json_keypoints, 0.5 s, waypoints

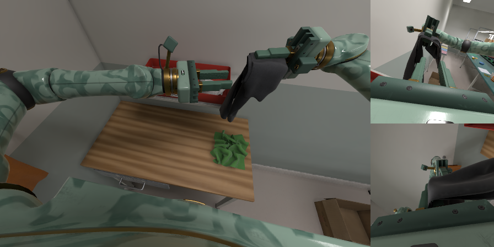R 450 -96 1370, -27 96 0, 15 4 -99, 5. L 405 -25 1328, 25 -97 0, -97 -25 1, 30. Base. Head 11 54. Camera 92 15 1554, 57 12 -81, 20 -98 0
{"right": {"points": [482.0, -211.4, 1370.2, 447.9, -96.3, 1381.9, 451.5, -95.4, 1357.4]}, "left": {"points": [374.8, 91.3, 1328.3, 380.9, -31.1, 1328.3, 429.8, -18.3, 1327.8]}, "base": [0.0, 0.0, 0.000], "head": [0.199, 0.949]}

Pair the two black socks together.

{"right": {"points": [478.8, -208.4, 1365.3, 440.7, -94.4, 1375.6, 452.8, -91.2, 1353.2]}, "left": {"points": [374.7, 91.2, 1328.4, 380.8, -31.3, 1328.4, 429.6, -18.5, 1328.0]}, "base": [-0.1, 0.0, 0.000]}
